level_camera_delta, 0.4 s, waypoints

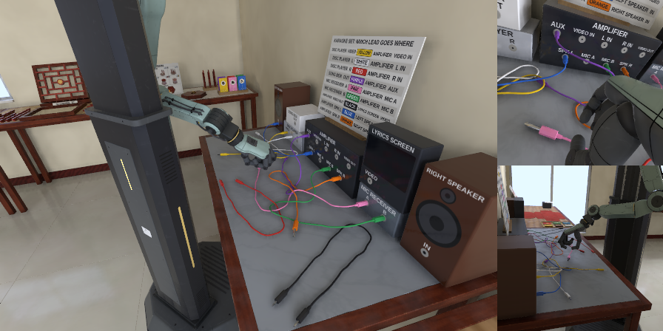R 15 474 847, 5 95 29, 99 0 -17, 11, tips 22 35 129, 24 78 131, 8 52 90, -13 48 80. Base. Camera 1310, -3 49 87, 100 6 0

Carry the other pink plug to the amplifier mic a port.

R501518538500496500501t500500500i500500500m500500500r500500500 B500500500
